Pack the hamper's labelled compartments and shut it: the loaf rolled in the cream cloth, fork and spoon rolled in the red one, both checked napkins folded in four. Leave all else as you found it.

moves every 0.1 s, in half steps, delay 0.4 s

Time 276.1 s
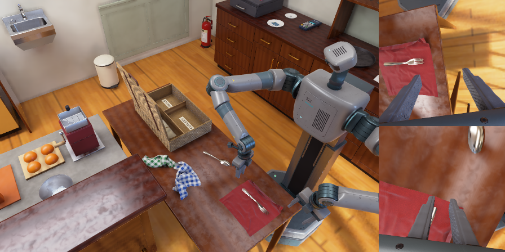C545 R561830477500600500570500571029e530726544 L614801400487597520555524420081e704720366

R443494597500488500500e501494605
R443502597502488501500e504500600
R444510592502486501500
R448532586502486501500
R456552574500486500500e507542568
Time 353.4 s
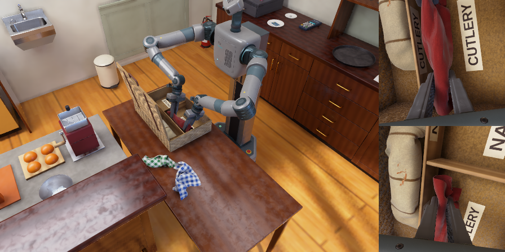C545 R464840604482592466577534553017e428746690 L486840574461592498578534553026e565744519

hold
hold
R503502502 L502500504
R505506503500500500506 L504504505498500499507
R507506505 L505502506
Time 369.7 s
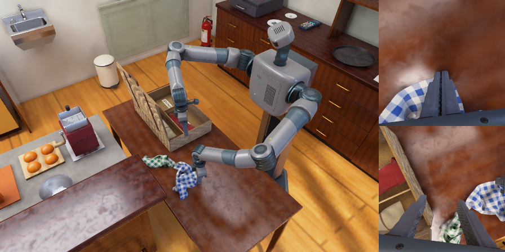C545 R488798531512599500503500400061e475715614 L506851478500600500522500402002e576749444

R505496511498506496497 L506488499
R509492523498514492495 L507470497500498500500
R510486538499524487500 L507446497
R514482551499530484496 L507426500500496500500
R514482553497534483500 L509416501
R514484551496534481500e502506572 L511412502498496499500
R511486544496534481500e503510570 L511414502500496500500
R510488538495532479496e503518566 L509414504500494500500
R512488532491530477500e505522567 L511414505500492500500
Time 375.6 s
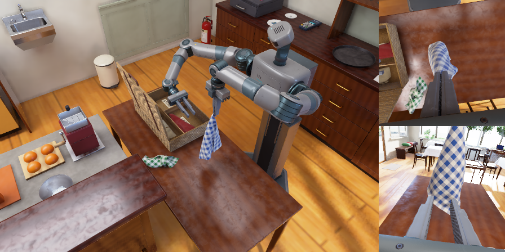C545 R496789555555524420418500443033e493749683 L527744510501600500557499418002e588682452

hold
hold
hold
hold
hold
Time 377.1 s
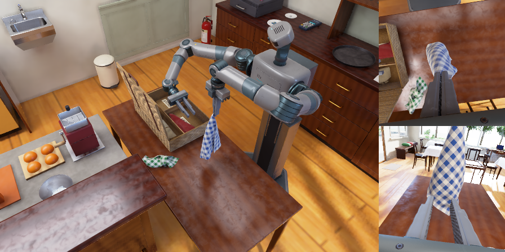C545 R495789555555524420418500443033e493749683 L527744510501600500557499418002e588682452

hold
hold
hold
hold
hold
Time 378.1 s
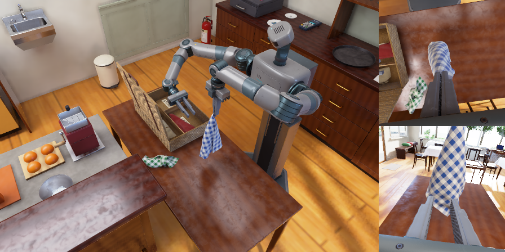C545 R495789555555524420418500443033e493749683 L527744510501600500557499418002e588682452

R510500490e497516491 L515486510502542501500
R511500488e497516491 L515486510500542500500
R511500488e497516491 L515486510500542500500
R510500490e497516491 L515486510500542500500
R510500490e497516491 L515486510500544500500
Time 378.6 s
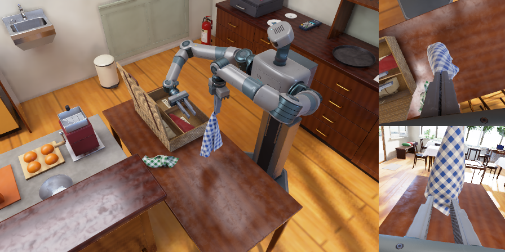C545 R497789554555524420418500443033e493751683 L528742511500600500537500407002e588683451

R510500490e499516494 L513486509500544500500
R511500491e498518492 L513488509500544500500
R511500491 L513488509500542500500
R511500491 L515486510500542500500
R510500490e497516491 L515486510500542500500e493506503
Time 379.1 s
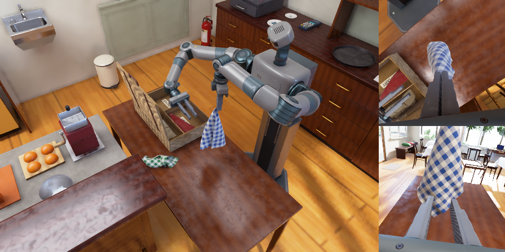C545 R498789551555524420418500443033e493754682 L531739514500600500505500400002e587684451

R510500490e497518491 L515486510500542500500e493504503
R510502490e500520490 L515486510500544500500e493506503
R510500490e498518489 L515486510500544500500
R510502490 L513486509500542500500
R510500490 L513486509500542500500
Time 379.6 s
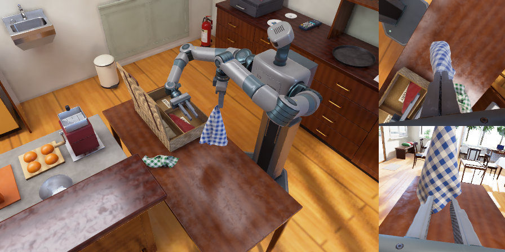C545 R500790549555524420418500443033e493756681 L533737516500600500474500403002e586686451

R510500490 L513486509500542500500
R511500488500500500503 L515486510500544500500
R511500488 L515486510500544500500
R510500490 L515488510500542500500
R508500491 L514490507500534500500e493506503
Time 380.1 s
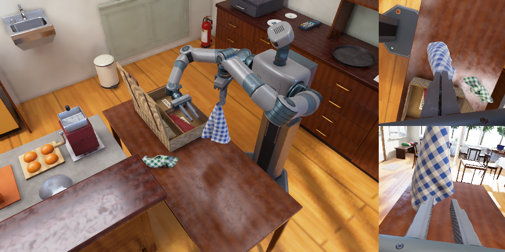C545 R501791547555524420418500443033e493759680 L535734518500600500445500417002e584686452

R509500494 L511492505500526500500e496502502
L508494503500516500500
hold
hold
hold
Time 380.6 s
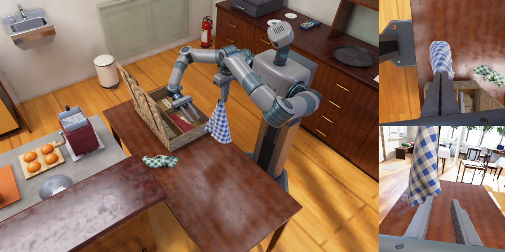C545 R502791545555524420418500443036e492760679 L537732520500600500423500436002e582688452

hold
R503498499
hold
hold
hold
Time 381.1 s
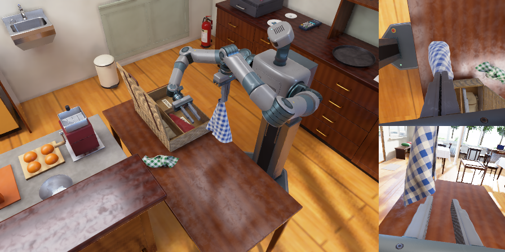C545 R503791545555524420418500443036e492760678 L537731520500600500420500440002e582688453

hold
hold
hold
hold
hold
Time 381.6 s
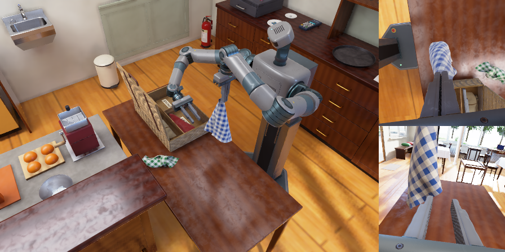C545 R503791545555524420418500443036e492760678 L538731520500600500420500440002e582688453

hold
hold
hold
hold
hold
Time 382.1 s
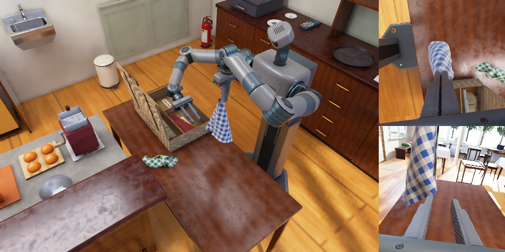C545 R503791545555524420418500443036e492760678 L538731520500600500420500440002e582688453

hold
hold
hold
hold
hold
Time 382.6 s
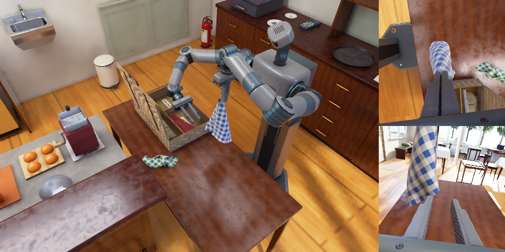C545 R503791545555524420418500443036e492760678 L538731520500600500420500440002e582688453

hold
hold
hold
hold
hold
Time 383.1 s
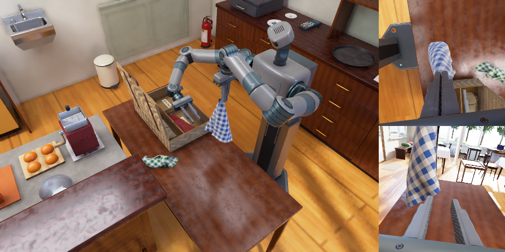C545 R503791545555524420418500443036e492760678 L538731520500600500420500440002e582688453

hold
hold
R507500493500496500500 L514498497500502500500
R515502486500492500497 L525498495
R524504475500488500500 L538498490500504500500
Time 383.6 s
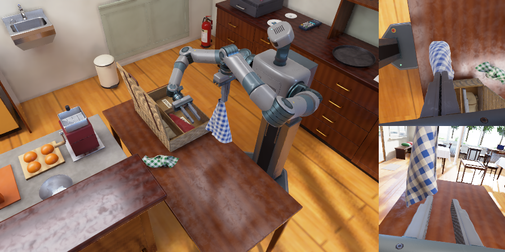C545 R503791545555524420418500443036e492760678 L538731520500600500420500440002e582688453

R532504468500484500500 L547498489500506500500
R535506463500482500500 L552498488500508500500
R536506462500480500500 L552498488500508500500
R538506463502480501500 L551498489501508498500
R538506463502480501497 L548498490501508498500
R541506462499480502500 L544498489e525500481
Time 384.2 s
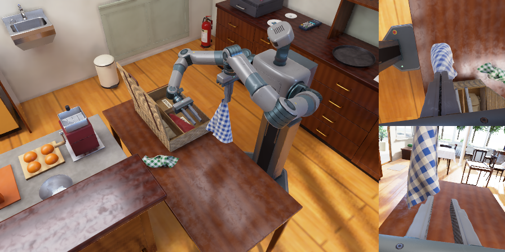C545 R506792542560524424421500438033e490763673 L542731519500600500419500442002e585688450

R541506462499478502496 L541498490500506500500
R541506465500478500500 L538498490
R543504466500478500500 L538498490500504500500
R543504469500480500500e483510433 L536500491500504500500
R545504470499480502500 L533498491500504500500
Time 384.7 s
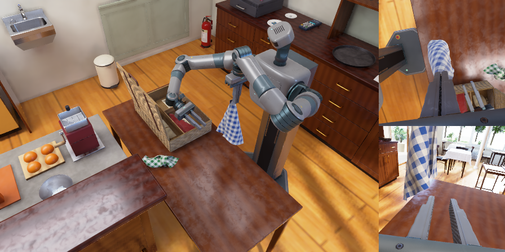C545 R513794534571524433431500427030e485767661 L552731517501600500416500447002e590689446

R547504471500480500497 L527498492500504500500
R548504472500480500500 L521498495
R548504472500480500500 L514498497501502498500
R548504472501482503500
R547504474502484501500 L504498501500502500500
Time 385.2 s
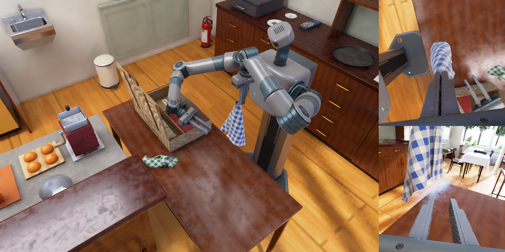C545 R521795526580524445444500417029e481770647 L559731515500600500414500449002e595689443

R546502476500486500500
R540502481500488500500
R532502486500490500500
hold
hold
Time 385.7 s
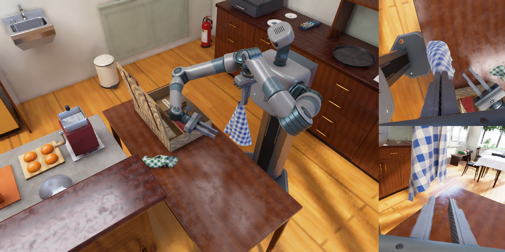C545 R531796520587524458456500410026e480773634 L562731514501600500413501450002e596689441

hold
R503498499
hold
hold
hold
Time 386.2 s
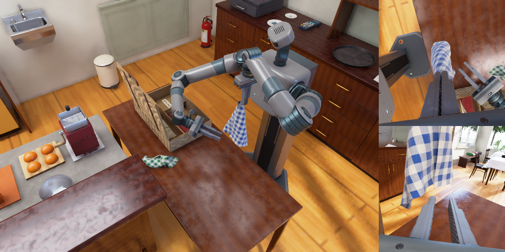C545 R537797517590524463462500407026e480774627 L562731514500600500413500451002e596689442

hold
hold
hold
hold
hold
